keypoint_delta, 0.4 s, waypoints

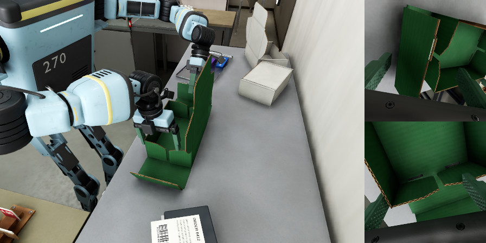R -65 523 502, 14 99 -3, 92 -15 -36, 110. L 51 498 766, -15 85 -51, -26 -53 -81, 100. Base. Camera 600, 1 65 76, 100 -1 0

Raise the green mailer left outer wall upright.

R502508499496496500489506503 L507538521493453478485490451 B500500500
